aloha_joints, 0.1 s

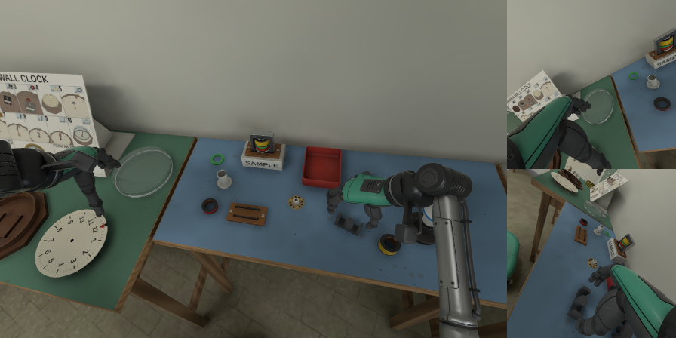R joints -2 51 32 97 86 -91 -59, 402 -467 50, 0 1 -100, 63 78 0, 71, tips 15 4 124, 24 90 126, 6 90 125, -10 40 66, -21 39 60. L joints 98 39 -79 122 58 -94 79, 470 51 191, 0 1 -100, -100 0 0, 96, tips 15 12 123, 21 -106 124, 4 -106 125, -13 -107 122, -28 -104 102. Torso joints 215. Base. Camera 136 -278 617, 61 3 -79, -8 -99 -10
[1.705, 0.683, -1.372, 2.136, 1.012, -1.641, 1.379, 1.00, 0.015, 0.012, 0.123, 0.021, -0.106, 0.124, 0.004, -0.106, 0.125, -0.013, -0.107, 0.122, -0.028, -0.104, 0.102, -0.040, 0.897, 0.559, 1.696, 1.502, -1.583, -1.035, 0.74, 0.015, 0.004, 0.124, 0.024, 0.090, 0.126, 0.006, 0.090, 0.125, -0.010, 0.040, 0.066, -0.021, 0.039, 0.060, 0.215, 0.000, 0.000, 0.000]

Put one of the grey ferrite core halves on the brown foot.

[1.705, 0.683, -1.372, 2.136, 1.012, -1.641, 1.379, 1.00, 0.015, 0.012, 0.123, 0.021, -0.106, 0.124, 0.004, -0.106, 0.125, -0.013, -0.107, 0.122, -0.028, -0.104, 0.102, -0.056, 0.875, 0.551, 1.691, 1.486, -1.561, -1.060, 0.71, 0.015, 0.007, 0.125, 0.024, 0.089, 0.126, 0.006, 0.089, 0.125, -0.010, 0.040, 0.066, -0.021, 0.039, 0.060, 0.215, 0.000, 0.000, 0.000]
